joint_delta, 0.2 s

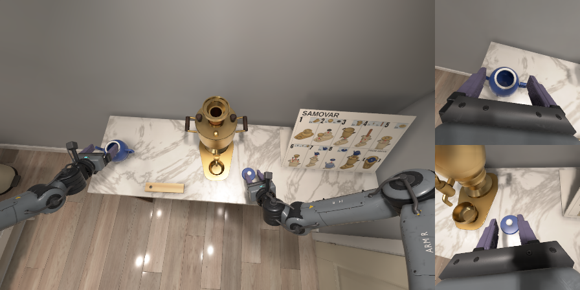R joints 63 30 -144 101 38 -53 -91, 412 -127 86, 70 23 -67, 31 -95 0, 42. L joints 24 76 -81 96 19 -22 -95, 462 488 143, 77 6 -64, 8 -100 0, 88. Torso joints 568. Base. Head 5 69. Camera 216 4 915, 36 3 -93, 8 -100 0

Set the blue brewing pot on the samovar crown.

R500500500500500500500500 L514475485466501509503500 B500500500 E500500
